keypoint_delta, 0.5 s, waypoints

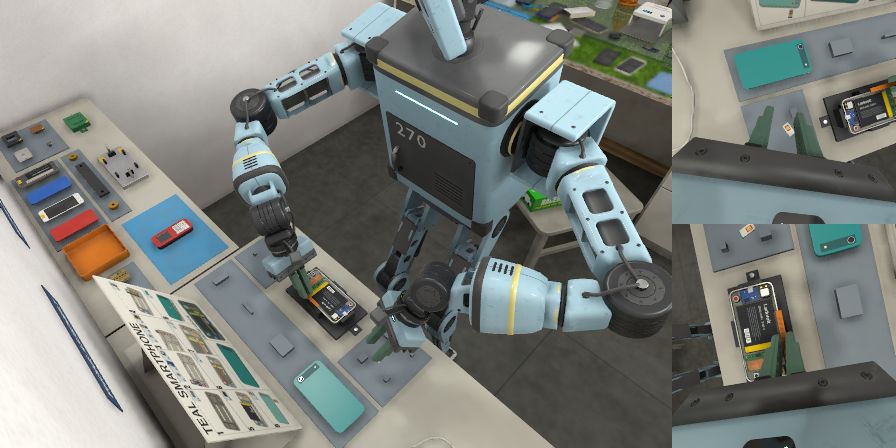R -110 929 612, 30 89 -33, -74 0 -67, 7. L 45 890 445, -49 86 -13, -24 1 97, 30. Base. Camera 1845, -3 75 66, 100 4 0

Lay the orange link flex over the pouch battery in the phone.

R561507505496499495503499502 L500500500500500499500500499 B500500500
